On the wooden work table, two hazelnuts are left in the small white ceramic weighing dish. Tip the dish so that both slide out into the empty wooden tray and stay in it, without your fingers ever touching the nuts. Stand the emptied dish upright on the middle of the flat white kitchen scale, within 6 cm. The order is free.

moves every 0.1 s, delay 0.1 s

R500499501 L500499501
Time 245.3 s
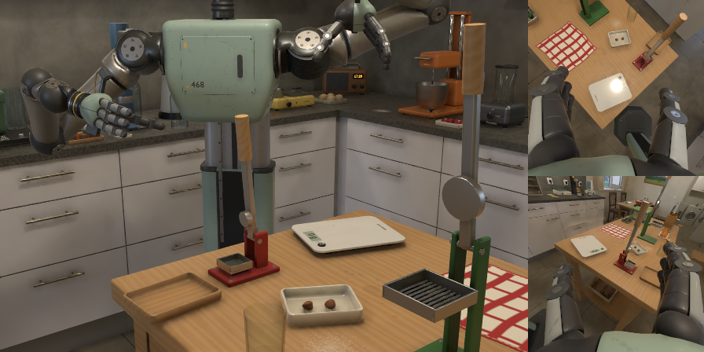C516 R433565573590521463467478408126t500425645i523574647m500574647r477574647e349590659 L549530578487577438401496516126t500576645i523426647m500426647r477426647e612504663

Li500498499r500498499
Li500490495r500490495
Li500486493r500486493
Li500480489r500480489
Li500485491r500485491
Li500487491r500487491
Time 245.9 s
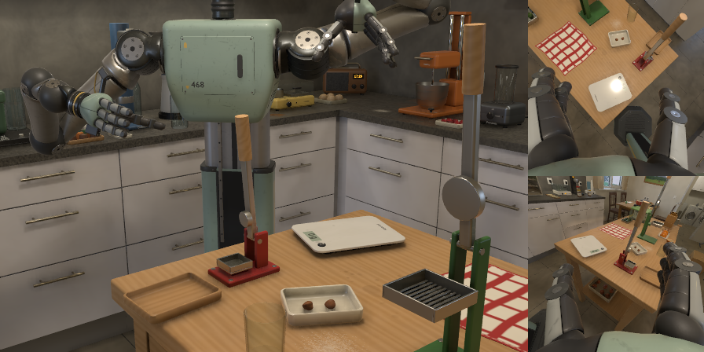C516 R433565573590521463467478408126t500425645i523574647m500574647r477574647e349590659 L549530577487577438401496516126t500576645i523406636m500426647r477406636e612503663

Li500492493r500492493
hold
hold
L503497499t500496500m500504500e499498503
L508494495t500496502m500507503e497495509
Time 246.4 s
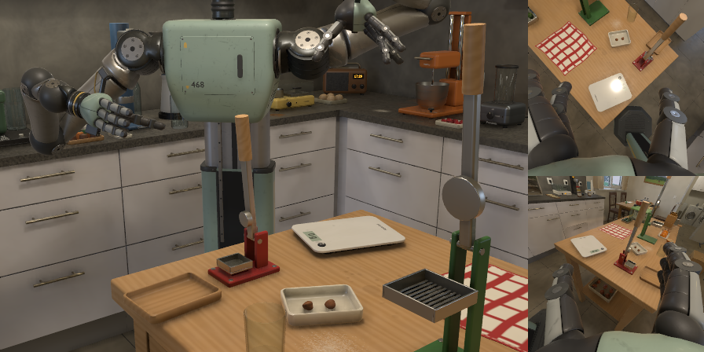C516 R433565573590521463467478408126t500425645i523574647m500574647r477574647e349590659 L549529577487577438401496516126t500575645i523398629m500427647r477398629e612503663

L516489487500498503500t500483505i500503503m500528506r500503503e494490516
L525484479500495506500t500498499i500499500m500501499r500499500e491485521
L530482474499490511500t500494501i500501501m500508501r500501501e490485521
L532483471499484518500t500482502i500503503m500527500r500503503e495493511
L530487472499480524500t500503499i500499499m500496499r500499499e504508496
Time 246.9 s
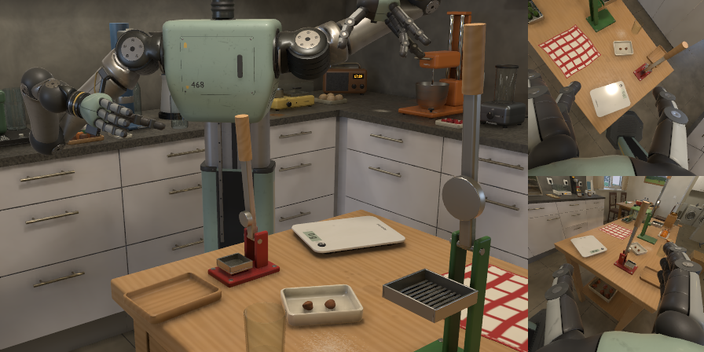C516 R433565573590521463467478408126t500425645i523574647m500574647r477574647e349590659 L563522565483575436402479501098t500563648i523400632m500447651r477400632e608497672

R500500501 L526492474500478527500t500508497m500484496
L522496476501477529500
L519498477503477530500
L516501479504478530500
L513505481505479530500
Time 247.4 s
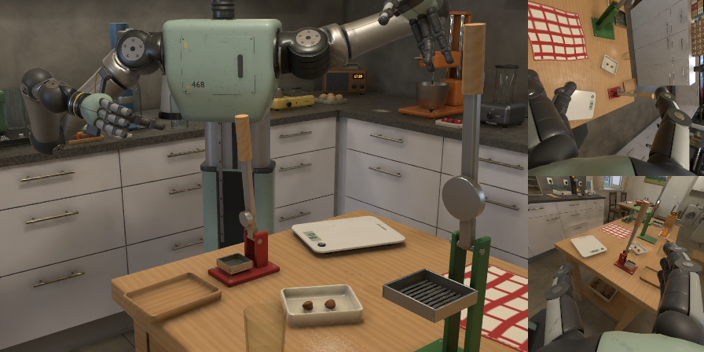C516 R433565573590521463467478408126t500425645i523574647m500574647r477574647e349590659 L576520551474566430436434462121t500570645i523397629m500432647r477397629e613508665

L510508482507480530500
L508511482508481530500
L505514483509482531500
L503516484511482531500
L501518485512482531500
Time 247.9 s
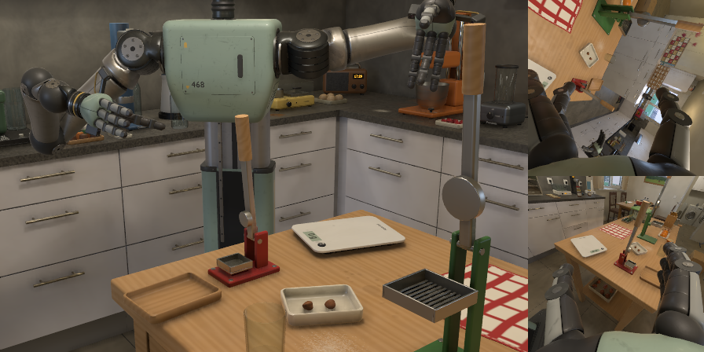C516 R433565573590521463467478408126t500425645i523574647m500574647r477574647e349590659 L580528540463559428499423437122t500571645i523397629m500431647r477397629e616518659

L499520486513483530500
L496523487514484531500
L495524488515484530500
L493526488517485529500
L491528488518485529500
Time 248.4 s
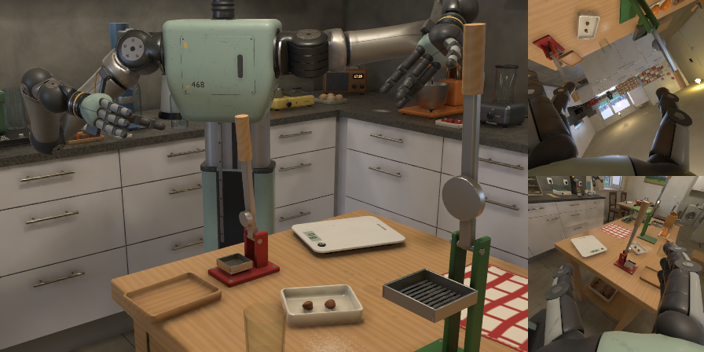C516 R433565573590521463467478408126t500425645i523574647m500574647r477574647e349590659 L578541532453554431557459429122t500571645i523397629m500431647r477397629e617523656

L489529488519485528500
L489530489520486528500
L487531490521486527500
L486531490522486525500
L485531490523486524500
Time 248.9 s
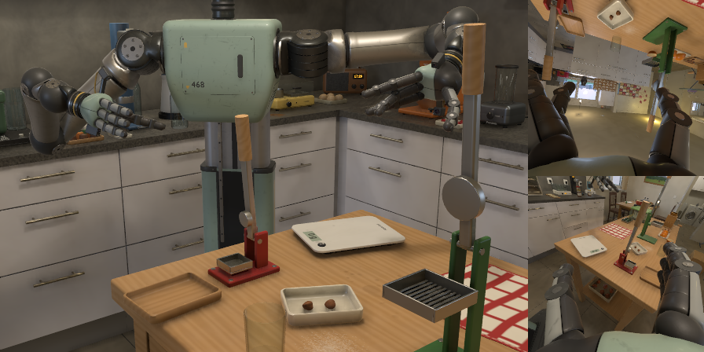C516 R433565573590521463467478408126t500425645i523574647m500574647r477574647e349590659 L572559526443553437581522446122t500571645i523397629m500431647r477397629e617527649

L484532490523487524500
L483532489524487523500
L482531489525486521500
L481532489527485521500
L480532489527486520500
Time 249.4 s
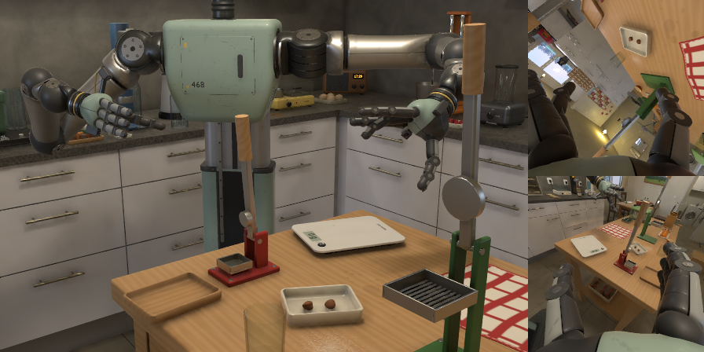C516 R433565573590521463467478408126t500425645i523574647m500574647r477574647e349590659 L562578519436554445569572491122t500571645i523397629m500431647r477397629e615533636

L480530489527486518500
L480529488528485517500
L480528487529484516500
L480527486529484514500
L480526485530484513500e482514464
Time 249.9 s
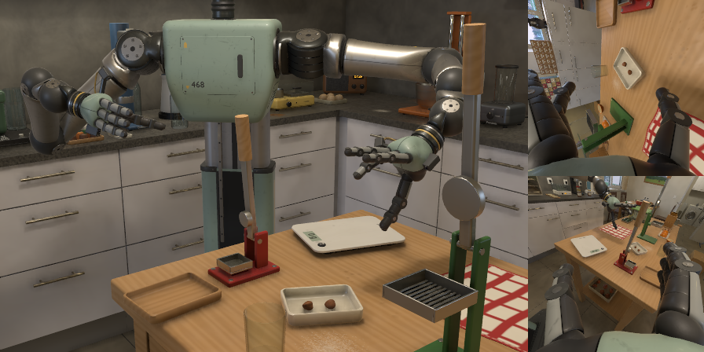C516 R433565573590521463467478408126t500425645i523574647m500574647r477574647e349590659 L551595512432559457537579549122t500571645i523397629m500431647r477397629e609542620

L480524485530483512500
L480521483530482510500
L480520482531481509500
L481516480530480507500
L482514478529480505500
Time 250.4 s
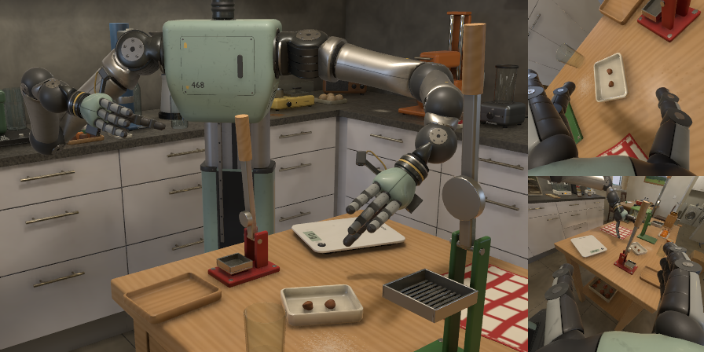C516 R433565573590521463467478408126t500425645i523574647m500574647r477574647e349590659 L541608502433568469498540592122t500571645i523397629m500431647r477397629e596548600

L483511476526481504500
L484507474521484502500e453490458
L487503477514489500500e455486464
L492498483506495499500e463488474
L496498491
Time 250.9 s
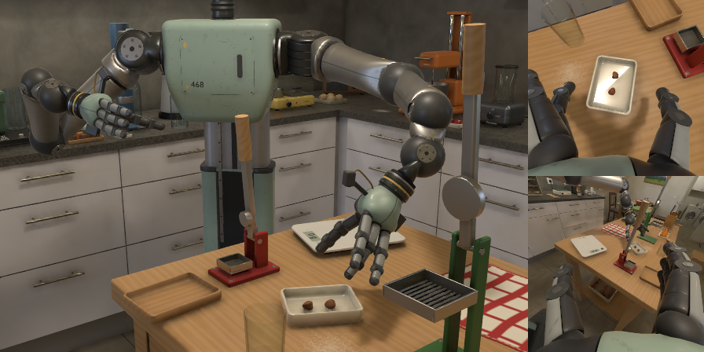C516 R433565573590521463467478408126t500425645i523574647m500574647r477574647e349590660 L534612489437574477473507596122t500571645i523397629m500431647r477397629e573544581

L499498497
hold
L500499502500500500500
hold
hold
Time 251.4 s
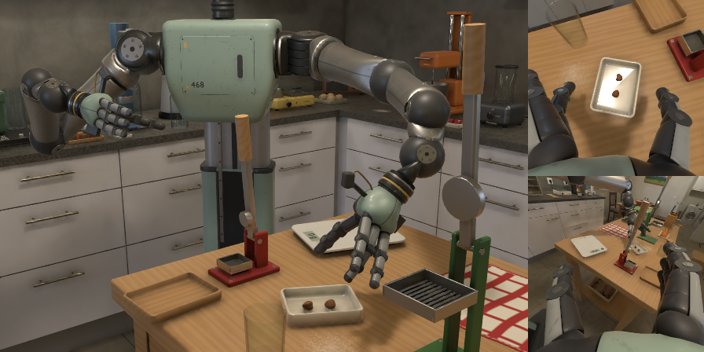C516 R433565573590521463467478408126t500425645i523574647m500574647r477574647e349590660 L534611488437574477473507596122t500571645i523397629m500431647r477397629e571543579

L499504502
L500512502500499500500
L498523501
L495532499500499500500
L491533498
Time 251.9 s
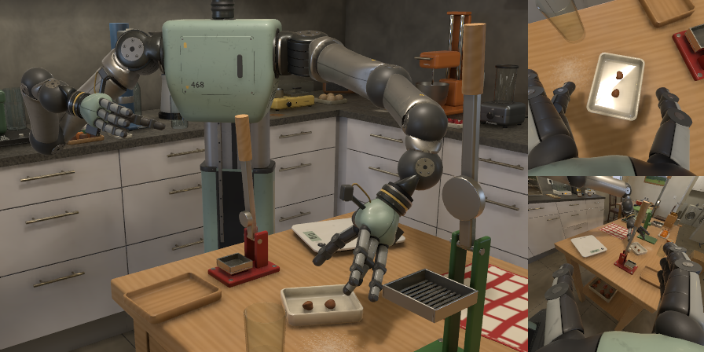C516 R433565573590521463467478408126t500425645i523574647m500574647r477574647e349590660 L533621488438575476472507596122t500571645i523397629m500431647r477397629e567547578

L489526498
L492516499
L495508500
L497503501
hold
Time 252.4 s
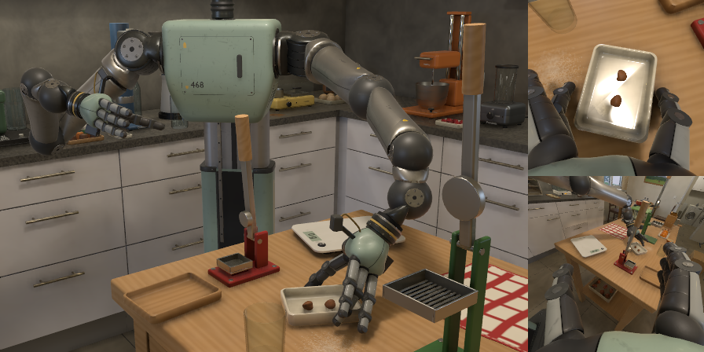C516 R433565573590521463467478408126t500425645i523574647m500574647r477574647e349590660 L530630486438575476472507596122t500571645i523397629m500431647r477397629e559551575

hold
Lt500499500
Lt500495500m500503500
Lt500492500m500507500
Lt500489500m500509500
Lt500489500m500510499
Lt500491500m500510499
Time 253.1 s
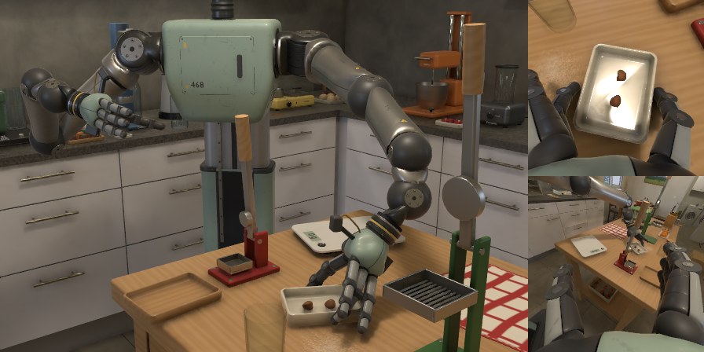C516 R433565573590521463467478408126t500425645i523574647m500574647r477574647e349590660 L529630486438575476472507596103t500562645i523397629m500441647r477397629e559551575

Lt500493500m500511500
Lt500499502i500501501m500508501r500501501
Lt500488503i500504504m500523501r500504504
Lt500476503i500506505m500538497r500506505
Lt500473501i500507506m500539495r500507506
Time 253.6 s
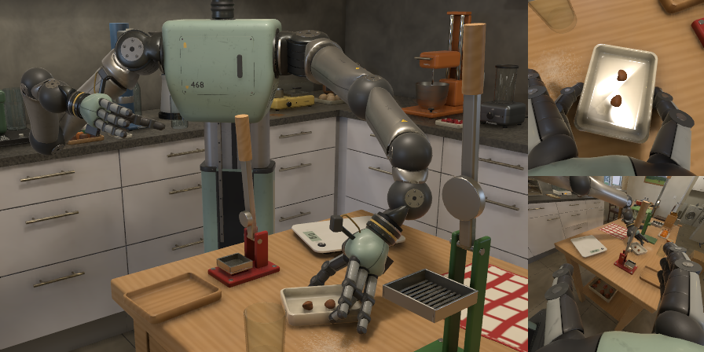C516 R433565573590521463467478408126t500425645i523574647m500574647r477574647e349590660 L530630486438575476472507596095t500561646i523401632m500448647r477401632e559551575

Lt500468498i500508506m500543492r500508506
L499500502499499500500i500505504r500506504
Li500504503
L500499502t500470499i500504503r500505503
L500499502i500502502m500544492r500506504
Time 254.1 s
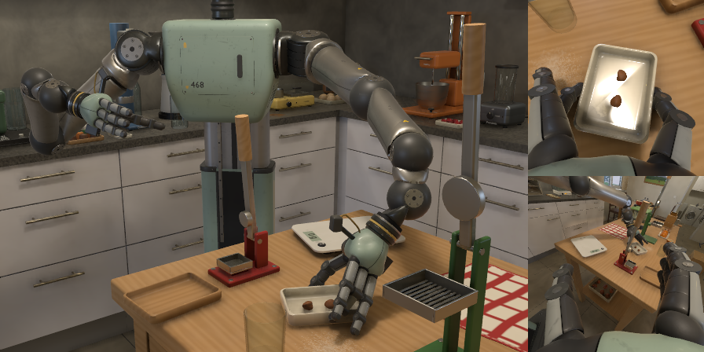C516 R433565573590521463467478408126t500425645i523574647m500574647r477574647e349590660 L529630486438574476472507596094t500560645i523410639m500448647r477411639e560551576

hold
hold
L500496502
L500491502r500500499
L497482502
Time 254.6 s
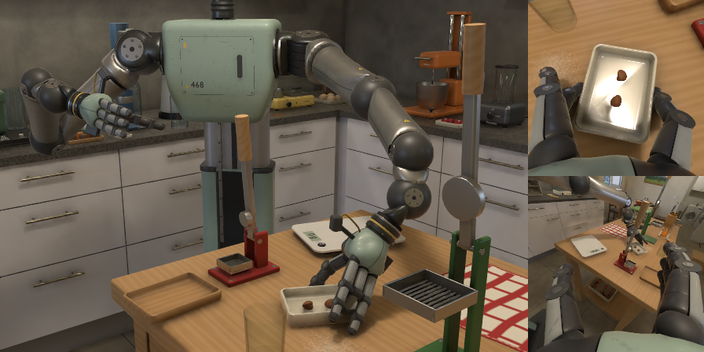C516 R433565573590521463467478408126t500425645i523574647m500574647r477574647e349590660 L530629486438575476471507596094t500560645i523412641m500448647r477416643e561551576

L492472504500501500500i500499499r500501500
L484467506500505500500r500504502
L475467506499511500500r500506503e482478489
L467469506497514501500e474480487
L463471505495514502500e480484491
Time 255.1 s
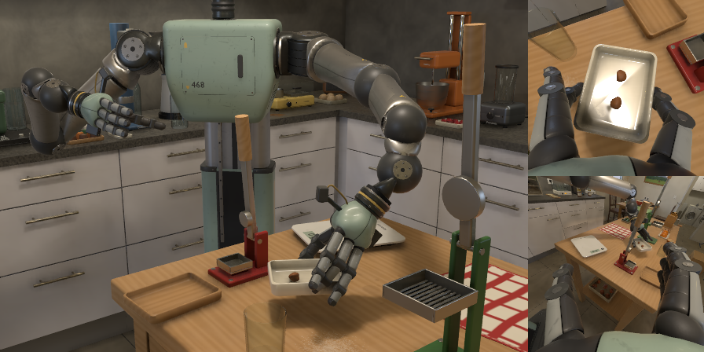C516 R433565573590521463467478408126t500425645i523574647m500574647r477574647e349590660 L519613487435574483485509598094t500560645i523416643m500448647r477421645e559543574

L462476506493513503500e489491495
L461477507491513504500e492496497
L461478506491513505500e488495496
L461479505491513505500e482494495
L460482505491512506500
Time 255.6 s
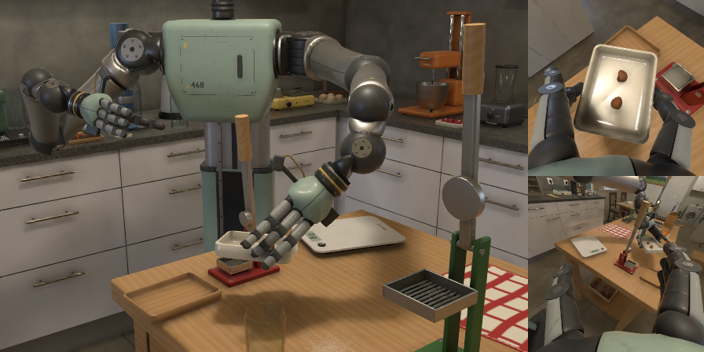C516 R433565573590521463468478408126t500425645i523574647m500574647r477574647e349590660 L497602489426567490508524597094t500560645i523416643m500448647r477422645e554539572

L460485504491512507500
L465491504493511506500
L469497503494510505500
L477503503496507504500
L486505503497503503500
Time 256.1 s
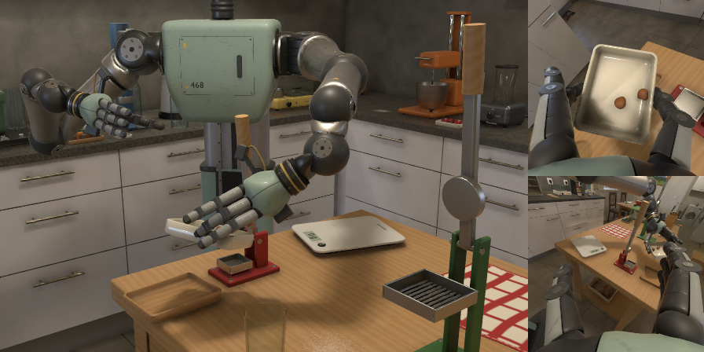C516 R433565573590521463467478408126t500425645i523574647m500574647r477574647e349590660 L479598489419558497524537590094t500560645i523416643m500448647r477422645e541539569

L494505503499501501500
hold
hold
L501498503
hold
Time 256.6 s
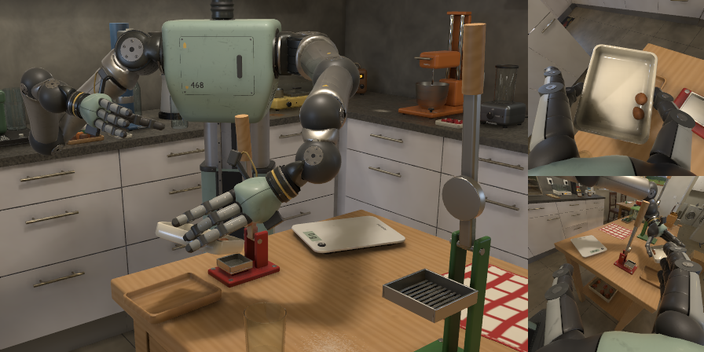C516 R433565573590521463467478408126t500425645i523574647m500574647r477574647e349590660 L477600489418557498524538589094t500560645i523416643m500448647r477422645e539540569

L500500502498500501500
L498501500495502501500
L496503497491504501500
L492504495486505502500
L492506494484505503500
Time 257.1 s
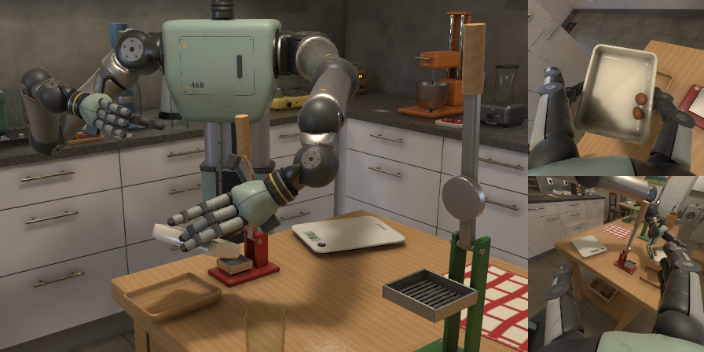C516 R433565573590521463467478408126t500425645i523574647m500574647r477574647e349590660 L474602487417555495528550582094t500560645i523416643m500448647r477422645e539542569

L493506494484506503500
L493506495483506503500
L492506496482506503500
L493505497483506503500
L493503498483507503500
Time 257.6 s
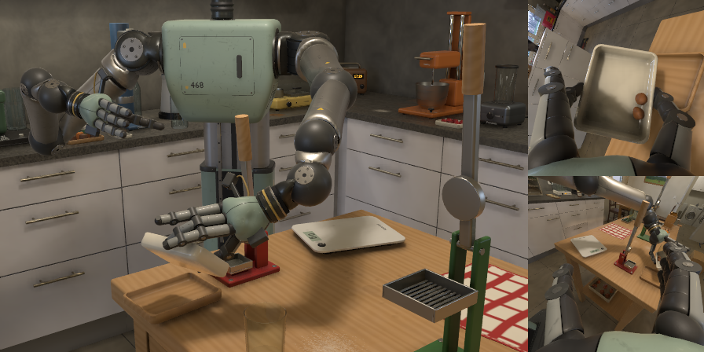C516 R433565573590521463467478408126t500425645i523574647m500574647r477574647e349590660 L470606483413549489534574558094t500560645i523416643m500448647r477422645e538547570

L494503500483506503500
L494503501483506503500
L496503502483506503500
L496501502483506503500
L496501503483506503500
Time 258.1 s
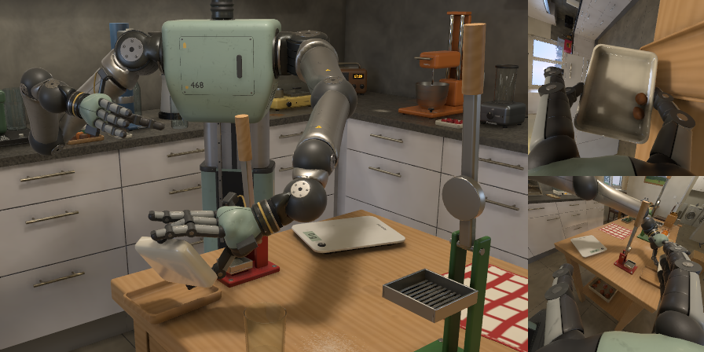C516 R433565573590521463467478408126t500425645i523574647m500574647r477574647e349590660 L466608482410540486536589527094t500560645i523416643m500448647r477422645e539552571

L496501504482507503500
L497501505482507503500
L498501506483506503500
L499501507484506503500
L499499508484506503500
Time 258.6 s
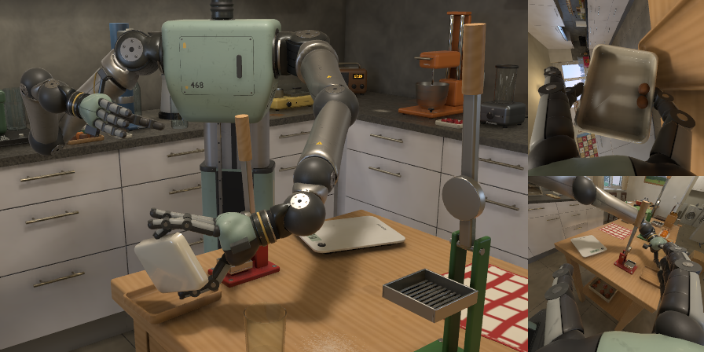C516 R433565573590521463467478408126t500425645i523574647m500574647r477574647e349590660 L464609483406532487533594492094t500560645i523416643m500448647r477422645e540557572

L498499509483506503500
L499500509483506503500
L500499509484506502500
L501498509485506502500
L501497510486506503500
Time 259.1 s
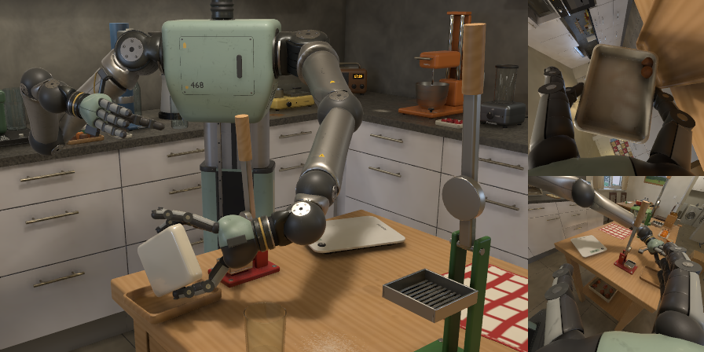C516 R433565573590521463467478408126t500425645i523574647m500574647r477574647e349590660 L463610487403524490526588460094t500560645i523416643m500448647r477422645e543560573

L502498510487505503500
L502497510487505502500
L502497509487505502500
L502498509487505502500
L502500510487505502500
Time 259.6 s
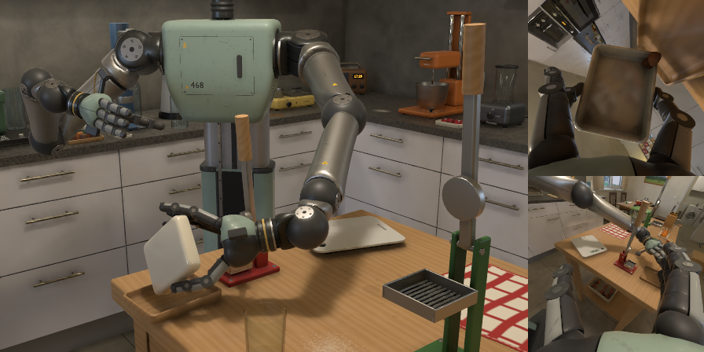C516 R433565573590521463467478408126t500425645i523574647m500574647r477574647e349590660 L463609491402519495518576437094t500560645i523416643m500448647r477422645e545562574

L502499510487505503500
L503500510486505503500
L503500510485506502500
L503500510485506502500
L503501510485506503500
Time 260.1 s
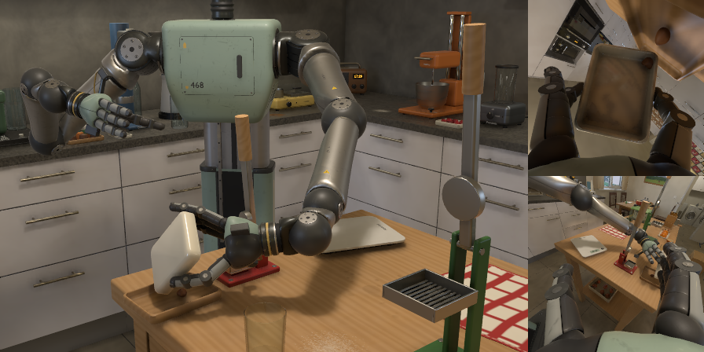C516 R433565573590521463467478408126t500425645i523574647m500574647r477574647e349590660 L465610496401515502507556418094t500560645i523416643m500448647r477422645e544564575

L503503510485506503500
L503502509486506502500e482509503
L503501509487505502500e482509502
L502500507490504502500e485506501
L502498506493503502500e491504501
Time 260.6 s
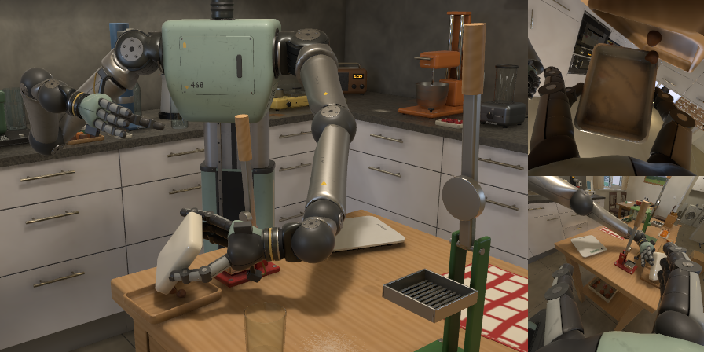C516 R433565573590521463467478408126t500425645i523574647m500574647r477574647e349590660 L466612500401512509496534406094t500560645i523416643m500448647r477422645e538568576

Le494502500
L501498503499500500500
hold
hold
L501497503
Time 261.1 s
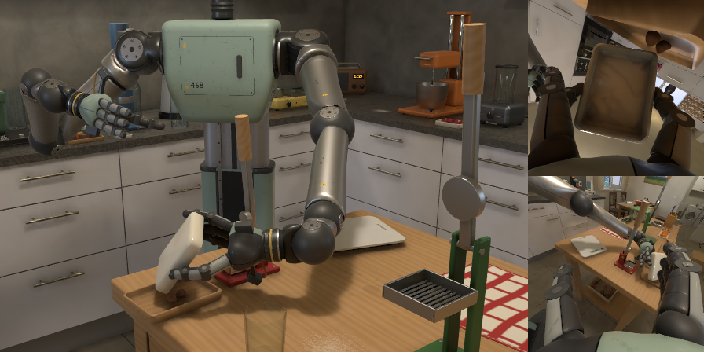C516 R433565573590521463467478408126t500425645i523574647m500574647r477574647e349590659 L466612500401512509495531405094t500560645i523416643m500448647r477422645e539568576

hold
hold
hold
hold
L502491500501499500500
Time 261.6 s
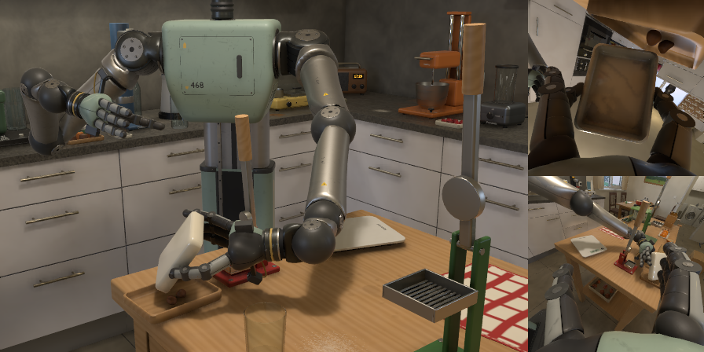C516 R433565573590521463467478408126t500425645i523574647m500574647r477574647e349590660 L466611500401512509495531405094t500560645i523416643m500448647r477422645e539568576

L504484496503498500500
L508482492507495501500
L511484489511492501500
L514487488514491501500
L515489489515490501500
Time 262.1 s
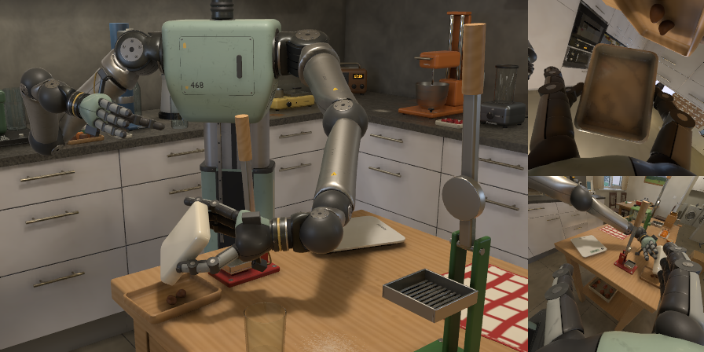C516 R433565573590521463467478408126t500425645i523574647m500574647r477574647e349590660 L470604494400510500504546412094t500560645i523416643m500448647r477422645e548564576

L516491491515490501500
L518493494515490501500
L520494496515490501500
L521495497515490501500
L522496499515491502500
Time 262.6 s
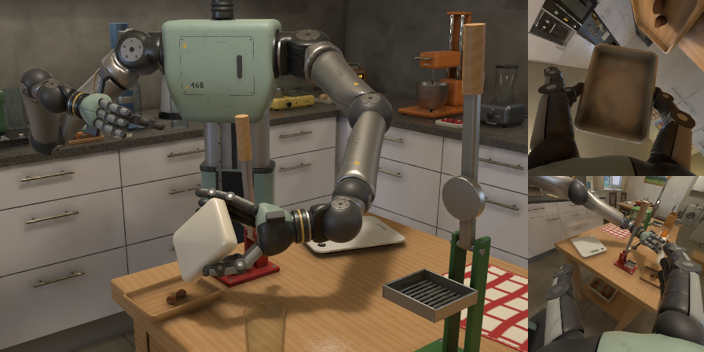C516 R433565573590521463468478408126t500425645i523574647m500574647r477574647e349590660 L480602490402510483519570431094t500560645i523416643m500448647r477422645e563561580

L524497501516491502500
L525498504516491501500
L526497506515491501500e526492512
L528498508515491501500e527492515
L528499510515492501500e526494517
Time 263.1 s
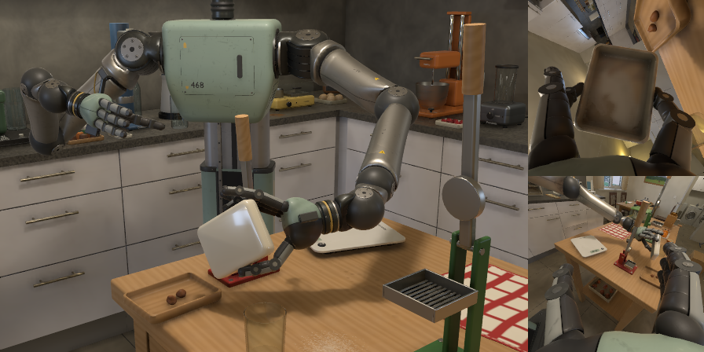C516 R433565573590521463468478408126t500425645i523574647m500574647r477574647e349590660 L495601491406515469527587460094t500560645i523416643m500448647r477422645e579558587

L528500513516492502500e525496518
L529501515516491502500
L529501518515491501500
L528501520515492501500
L528501521515492502500
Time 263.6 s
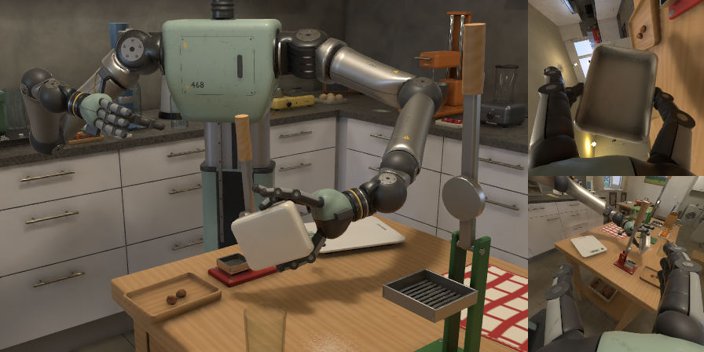C516 R433565573590521463468478408126t500425645i523574647m500574647r477574647e349590660 L511603499412523459528596493094t500560645i523416643m500448647r477422645e594554600

L528503522516492502500
L527502524516492502500
L526502525515492502500
L526503526515492502500
L525503527515492502500
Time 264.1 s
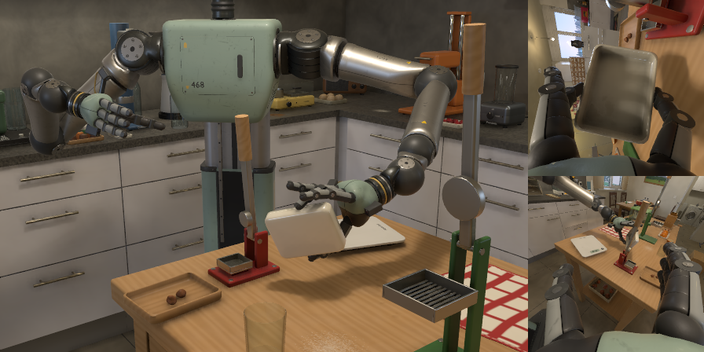C516 R433565573590521463468478408126t500425645i523574647m500574647r477574647e349590659 L526605512418533453523594526094t500560645i523416643m500448647r477422645e606549615

L524502528515492502500
L523503530515492502500
L522503530515492502500
L520503529516492503500
L519503529516491503500
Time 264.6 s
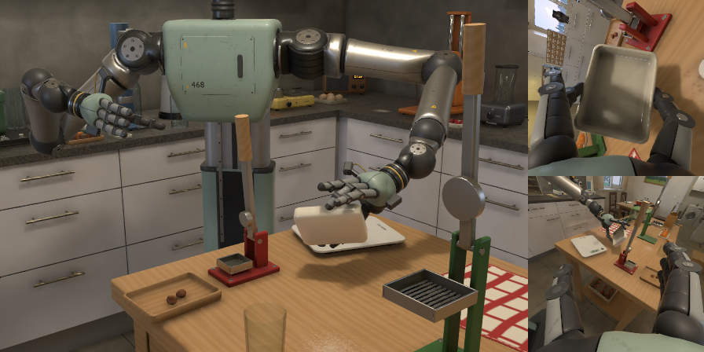C516 R433565573590521463468478408126t500425645i523574647m500574647r477574647e349590659 L539608527424543451511583555094t500560645i523416643m500448647r477422645e614541630

L518502529515491502500
L516502530515492502500
L514502529515491503500
L513503528515491503500
L512502526515491502500
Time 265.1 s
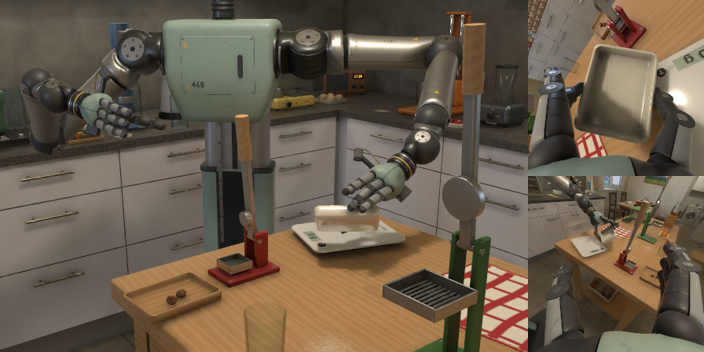C516 R433565573590521463468478408126t500425645i523574647m500574647r477574647e349590659 L549610543431554452495563577094t500560645i523416643m500448647r477422645e617532643

L510502525516491502500e502492517
L509502525515491502500e501493517
L508502524515490502500e500493515
L507502523516490502500e500494513
L505502521516490502500
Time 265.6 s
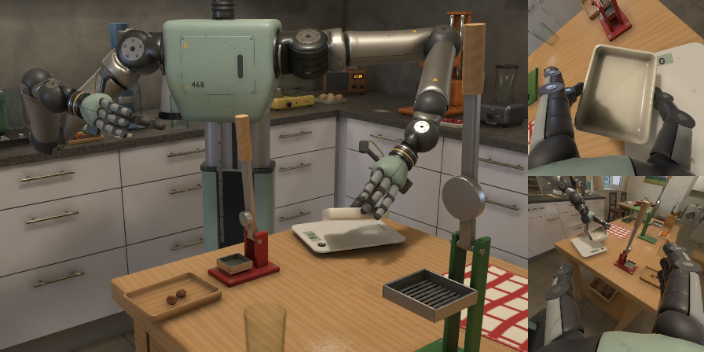C516 R433565573590521463468478408126t500425645i523574647m500574647r477574647e349590659 L554612556437564456476538590094t500560645i523416643m500448647r477422645e617527653

L503502519515490502500
L503502519515490502500
L502503520514491502500
L501506522512492501500
L499509523510493501500
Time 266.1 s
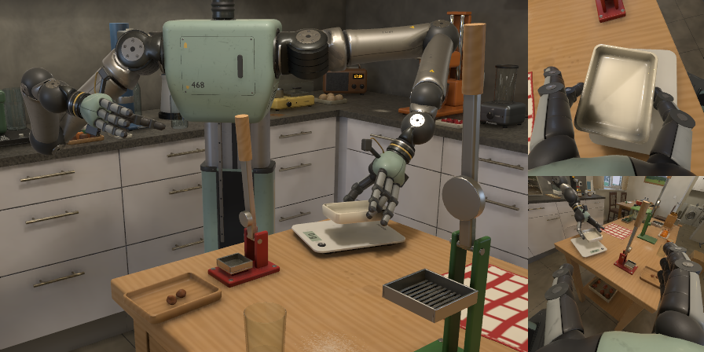C516 R433565573590521463468478408126t500425645i523574647m500574647r477574647e349590659 L556614567442573463458512590094t500560645i523416643m500448647r477422645e617524657

L498511516
L498512509
L499510504501500500500
L499505502
L499501501
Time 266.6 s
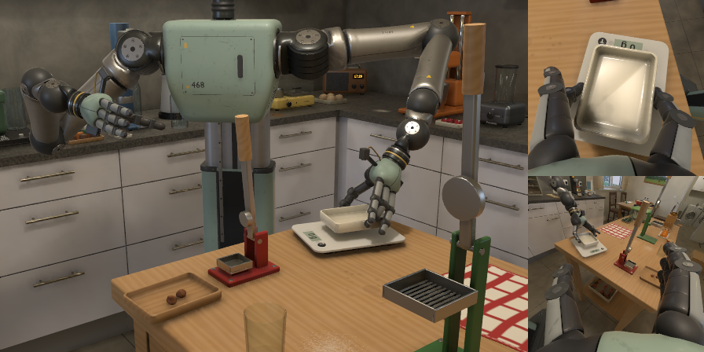C516 R433565573590521463467478408126t500425645i523574647m500574647r477574647e349590659 L555620571443574465455507589094t500560645i523416643m500448647r477422645e617524657

hold
hold
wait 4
L499497502
hold
hold
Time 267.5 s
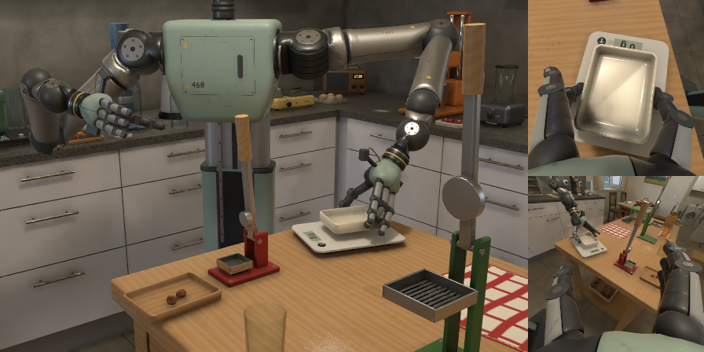C516 R433565573590521463467478408126t500425645i523574647m500574647r477574647e349590659 L555620571443574465455507589094t500560645i523416643m500448647r477422645e617524657

hold
L500503501
L499506501
L499507501
L500507501
L500505501
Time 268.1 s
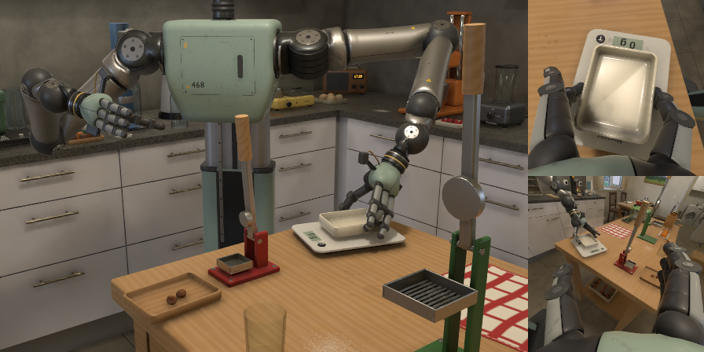C516 R433565573590521463467478408126t500425645i523574647m500574647r477574647e349590659 L555623571443574466456507589094t500560645i523415643m500448647r477422645e617525655

L500503501
hold
hold
hold
L500501501t500477501i500497498m500533497
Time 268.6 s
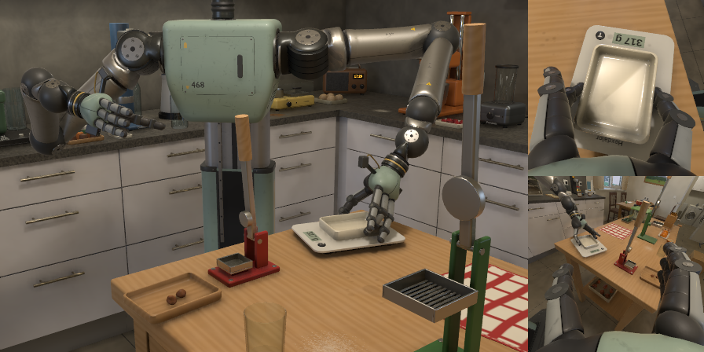C516 R433565573590521463467478408126t500425645i523574647m500574647r477574647e349590659 L555624571443574465455508589094t500560645i523415643m500448647r477422645e617525655

Lt500492501i500499499m500511500
Lt500501500i500499500m500499500
hold
R500499501 Lt500501500i500498499
Lt500501500m500501500
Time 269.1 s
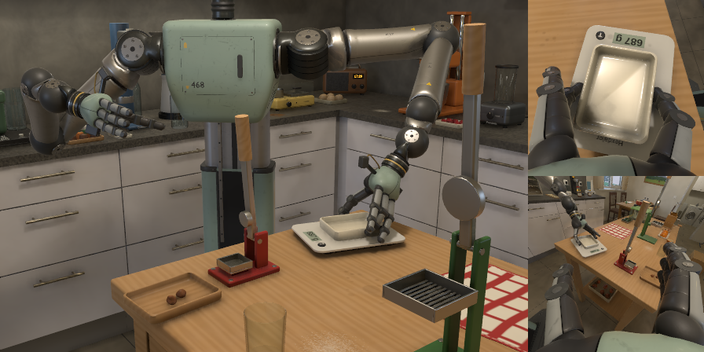C516 R433565573590521463467478408126t500425645i523574647m500574647r477574647e349590659 L555624571443574465455507589099t500562645i523416643m500445647r477422645e617526655

L499501502t500504500i500498499m500498500r500496498
Lt500507500i500493495m500492500r500491495
Lt500508500i500489493m500490500r500487493
Lt500508500i500493495m500494500r500479486
L500500502t500508500i500489491m500496500r500485489
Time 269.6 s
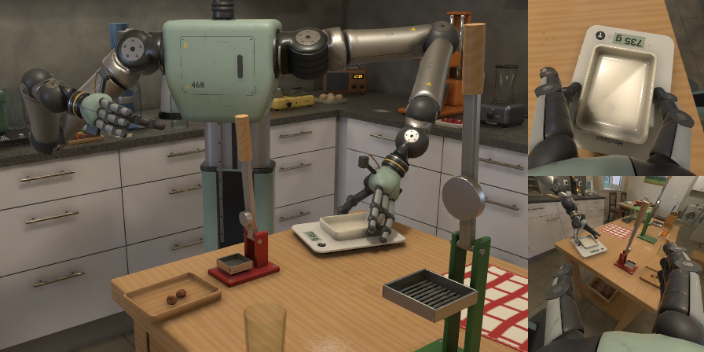C516 R433565573590521463467478408126t500425645i523574647m500574647r477574647e349590659 L555624571443574466455507589113t500567645i523410639m500437647r477411639e617526655

L501496503t500511499m500495500r500491493
L502490504t500511498i500493494m500492500r500496497
L506482505t500503500i500495496m500492500
L510475507t500497501
L514471511r500499499
